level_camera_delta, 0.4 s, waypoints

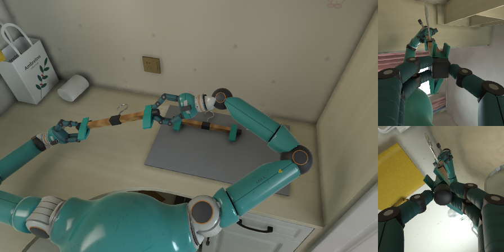R -116 669 670, -95 30 5, 23 82 -52, 22, tips 0 -19 145, 12 20 146, -12 20 146. L -439 774 690, 88 -48 -4, -48 -88 5, 21, tips 0 19 145, 12 -19 146, -12 -19 146. Base. Camera 987, 0 74 67, 100 1 0

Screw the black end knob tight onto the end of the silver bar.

R501500499586473495513t500492500i500505500m500506500 L500499500500500499485t500474487i500520493m500517494 B500500500
